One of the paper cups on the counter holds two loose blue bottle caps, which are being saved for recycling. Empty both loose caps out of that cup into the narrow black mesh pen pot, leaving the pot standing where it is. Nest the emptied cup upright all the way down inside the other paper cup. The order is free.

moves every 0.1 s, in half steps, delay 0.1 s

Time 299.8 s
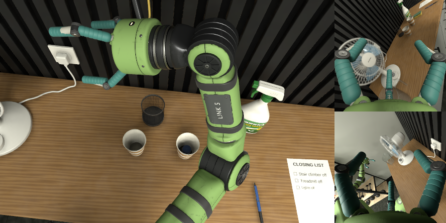C563 R464582322407529523527510596102e535629286 L358633261586507551549521415102e343660180

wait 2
R499506503504500499500
R496516506508498497500
R491530510513496495500e492526503
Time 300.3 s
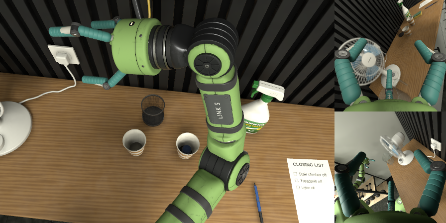C563 R464582322407529523527510596102e535629286 L358633261586507551549521415102e343660180

R486544515517494494500e489534504
R486560520525494492500e489548499
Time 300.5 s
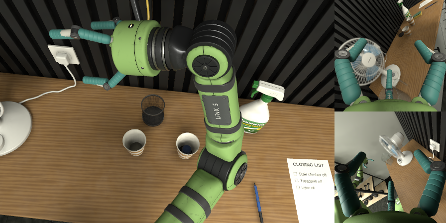C563 R464584323407529523526507596102e534631287 L358633261586507551549521415102e343660180

R487574523528494490500e483560499
R491588524534494488500e483572493
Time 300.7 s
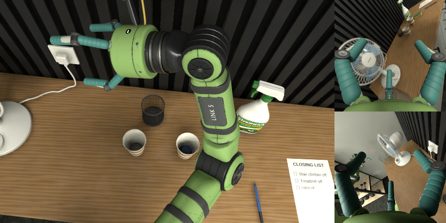C563 R463588324407530523524501597102e534634287 L358633261586507551549521415102e343661180

R499600528537494485500e484584484
R510614528541498484500e488592472
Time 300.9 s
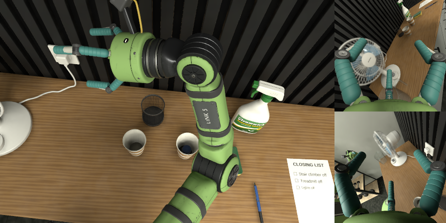C563 R462594326408530524523492597102e532639287 L358633261586507551549521415102e343660180

R522626526542500481500e493600456
R536638526543506477500e499604441
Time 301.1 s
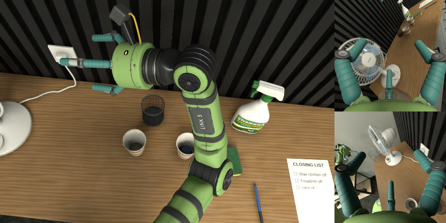C563 R462602328409531526521480596102e531646285 L358633261586507551549521415102e343660180

R553644520543508473500e504602425
R570650514543512466500e510598410
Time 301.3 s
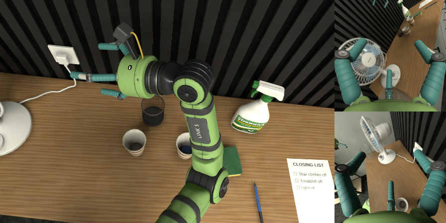C563 R464613330410532531520468593102e530655281 L358633261586507551549521415102e343660180

R589654506542516461500e516590393
R606654496537520454500e521580381
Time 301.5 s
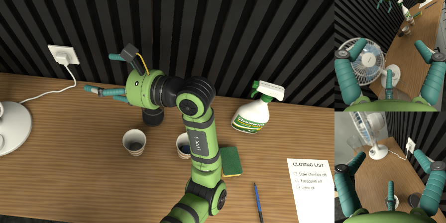C563 R468624332414535537520455587102e531663275 L358633261586507551549521415102e343660180

R621648484533520447500e526566371
R634640471529520442500e528550366
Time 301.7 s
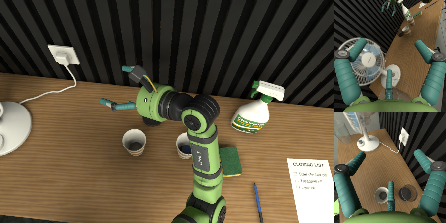C563 R476636332420539545519444581102e532670266 L358633261586507551549521415102e343660180

R641628461525520437500e530534363
R643612449520518434500e528520364
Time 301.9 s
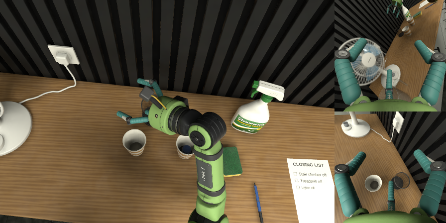C563 R486648331429546554514435574102e534675255 L358633261586507551549521415102e343660180

R641594442515516433500e526506371
R633578438510512435500e523496382
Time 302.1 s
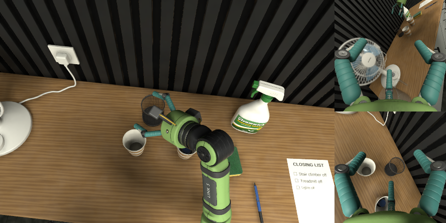C563 R497657327440553560506428569102e536677244 L358633261586507551549521415102e343661180

R622562437505510441500e519490394
R605546441502508449500
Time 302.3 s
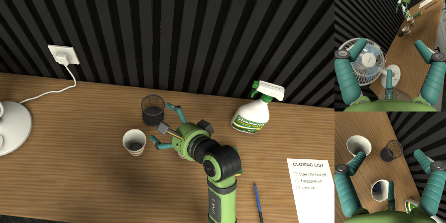C563 R508664322453560565496425566102e538678234 L358633261586507551549521415102e343660180

R586532450500506458500
R565520461499504466500
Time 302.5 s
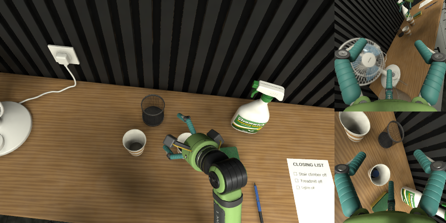C563 R517668318464565567486426565102e540677227 L358633261586507551549521415102e343660180

R542512473499504477500
R523506486
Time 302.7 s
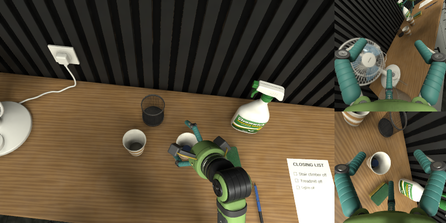C563 R523670314472568567480427566102e540676222 L358633261586507551549521415102e343660180

hold
hold
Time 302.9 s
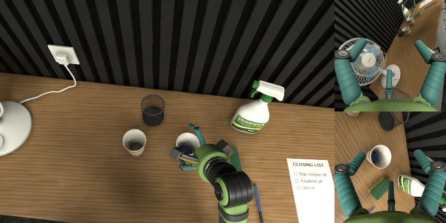C563 R526671312476570567477428566102e540675220 L358633261586507551549521415102e343660180

hold
R495518510
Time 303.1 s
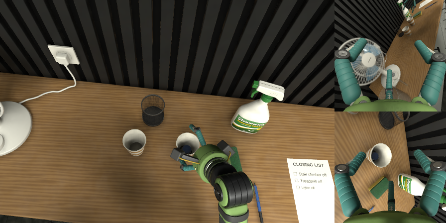C563 R526671312476570567477429566102e541675220 L358633261586507551549521415102e343660180

R491538522
R486554534
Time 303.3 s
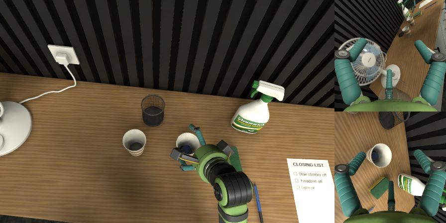C563 R526672313476570567477429566102e540675220 L358633261586507551549521415102e343660180

R483562542
R483560542
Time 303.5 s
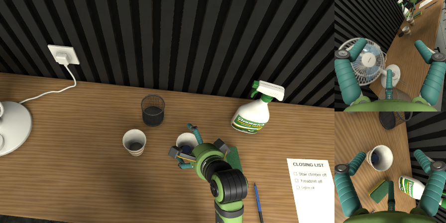C563 R525676316476570567477429566102e539676220 L358633261586507551549521415102e343660180

R484552539
R488540532
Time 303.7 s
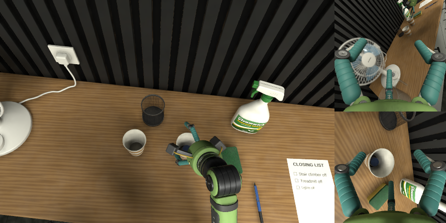C563 R523681319476570567477429566102e538678221 L358633261586507551549521415102e343660180

R491528524
R494516515
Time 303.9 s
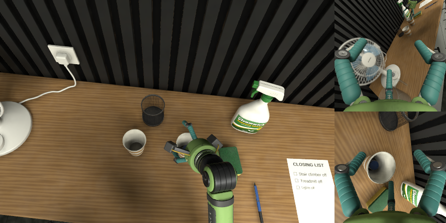C563 R522684322476570567477429566102e537679222 L358633261586507551549521415102e343660180

hold
hold
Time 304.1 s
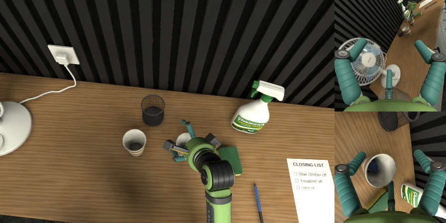C563 R522686323476570567477429566102e536679223 L358633261586507551549521415102e343660180

hold
R500500500500500500474
hold
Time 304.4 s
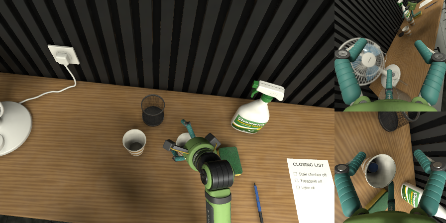C563 R522686323476570567477429566102e536679223 L358633261586507551549521415102e343660180

hold
hold
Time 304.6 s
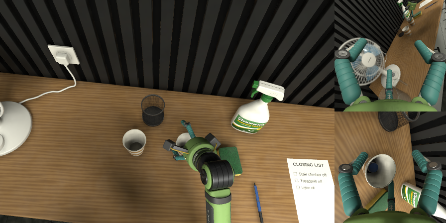C563 R522686323476570567477429566087e536680223 L358633261586507551549521415102e343660180

hold
hold
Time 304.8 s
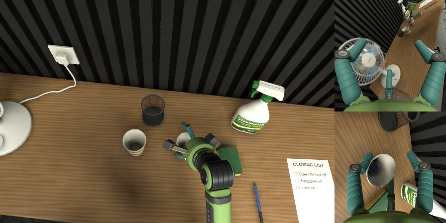C563 R522686323476570567477429566078e536679223 L358633261586507551549521415102e343660180

hold
hold
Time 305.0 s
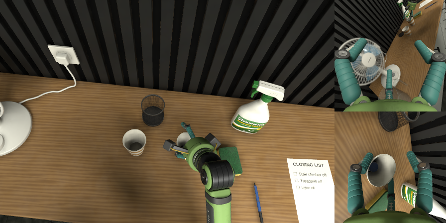C563 R522686323476570567477429566078e536679223 L358633261586507551549521415102e343660180

R501482502
R499458503
R493422511498500505500
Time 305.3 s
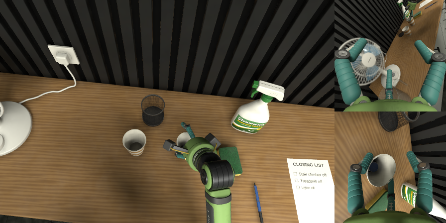C563 R522685323476570567477429566078e537679224 L358633261586507551549521415102e343660180

R485398518494502513500
R469394527489504523500
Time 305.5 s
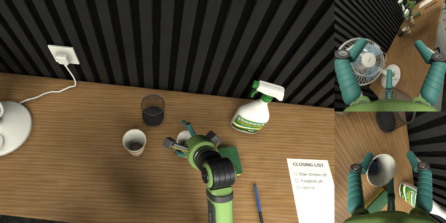C563 R521681323476570567477429566078e538678226 L358633261586507551549521415102e343660180

R457406536483506531500
R446422540479506537500
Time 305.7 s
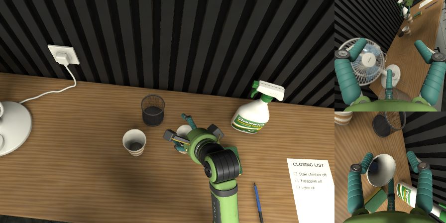C563 R520672325473571565481429568078e542674233 L358633261586507551549522415102e343660180

R440432541478506541500
R438442540476506542500
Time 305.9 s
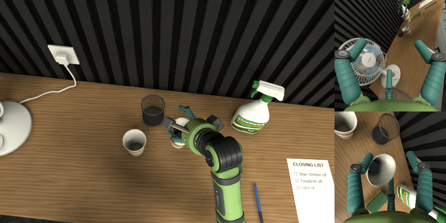C563 R516666328468571562489432572078e544671241 L358633261586507551549521415102e343660180

R440452541476508542500
R443464543476508542500
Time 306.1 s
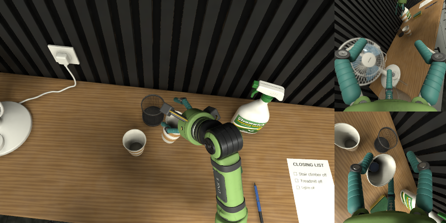C563 R511661331460571558498436577078e544668248 L358633261586507551549521415102e343660180

R445478544478508541500
R446494546478508541500
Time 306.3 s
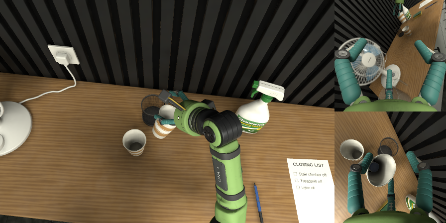C563 R506657335454570554506442581078e544665254 L358633261586507551549521415102e343660180

R448506547478508541500e477502539
R448516547479508543500
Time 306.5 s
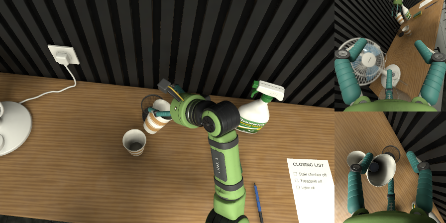C563 R502656338447568551514448584078e543664258 L358633261586507551549521415102e343660180

R451526548479508543500
R453534548479508543500
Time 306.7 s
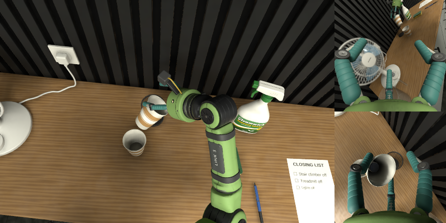C563 R498657342441565548522455587078e541664261 L358633261586507551549521415102e343660180

R457538546478506541500
R465536539481506536500
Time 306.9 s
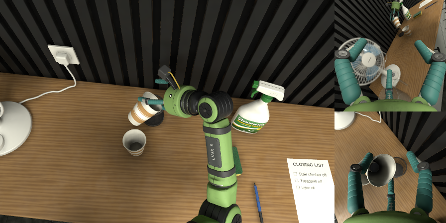C563 R494660346434560545528464589078e539665263 L358633261586507551549521415102e343660180

R474528530484504529500
R485518518491504518500
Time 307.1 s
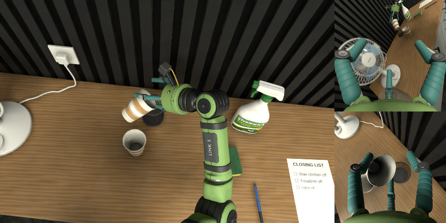C563 R491663349429556543533472590078e537666264 L358633261586507551549521415102e343660180

hold
hold
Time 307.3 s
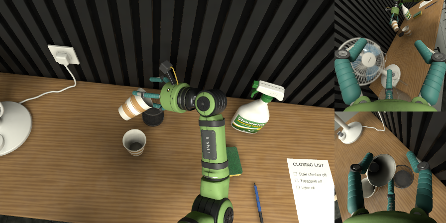C563 R489665351426552542535478591078e535667265 L358633262586507551549521415102e343660180

hold
hold
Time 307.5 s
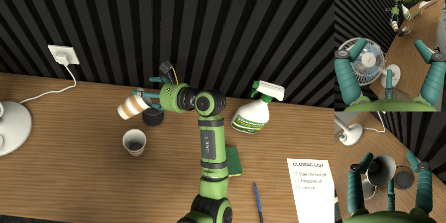C563 R489665351425552542536479591078e535668265 L358633261586507551549521415102e343660180

R498506505496502508500
R497514510491502516500
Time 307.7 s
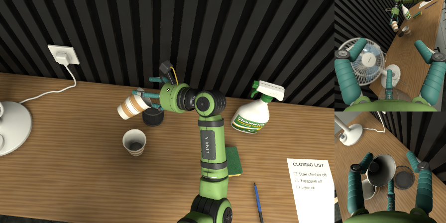C563 R489665351425551542536479591078e535668265 L358633261586507551549521415102e343660180

R497524516484504529500
R500532519479506537500
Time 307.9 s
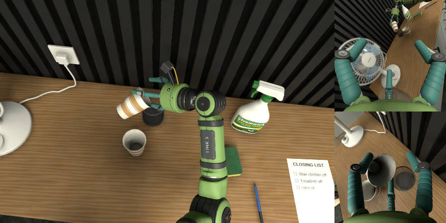C563 R489666352423549541538483591078e534668265 L358633261586507551549521415102e343660180

R506538517476508542500
R511540513475508544500
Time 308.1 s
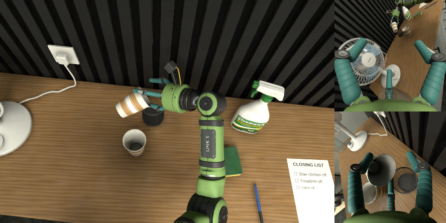C563 R489669354419544540541492591078e533669266 L358633261586507551549521415102e343660180

R514534510476510546500
R515526507474510547500
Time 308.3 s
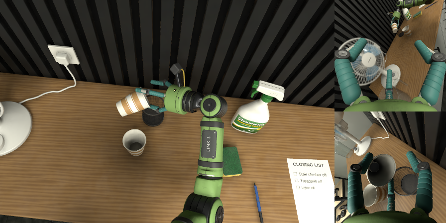C563 R489672355415536539543504590078e531671266 L358633261586507551549521415102e343660180

R515516507474510547500
R515510506474508547500
